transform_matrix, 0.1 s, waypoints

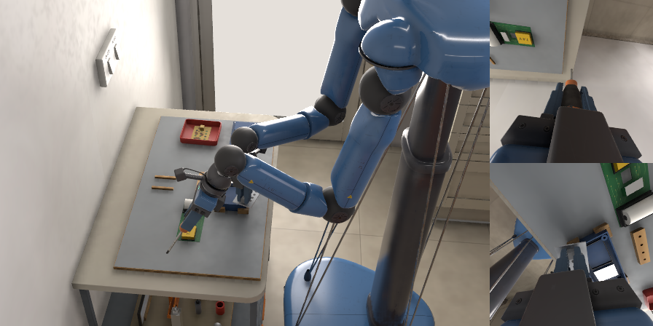R 392 15 84, 0 0 -100, 91 -41 0, 13. L 529 262 248, 48 5 -88, 10 99 11, 33. Base. Camera 376 1392 1468, 1 -74 -67, -100 -1 0
right matrix: 0.411 0.912 -0.003 0.392 0.912 -0.411 0.000 0.015 -0.001 -0.003 -1.000 0.084; gripper: 0.013
left matrix: -0.872 0.104 0.478 0.529 0.144 0.988 0.048 0.262 -0.467 0.111 -0.877 0.248; gripper: 0.033
base: 0.000 0.000 0.000

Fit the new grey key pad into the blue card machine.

right matrix: 0.675 0.738 -0.003 0.395 0.738 -0.675 0.001 0.003 -0.001 -0.003 -1.000 0.084; gripper: 0.000
left matrix: -0.872 0.106 0.478 0.529 0.144 0.989 0.043 0.262 -0.468 0.106 -0.878 0.248; gripper: 0.000
base: -0.001 0.001 0.000
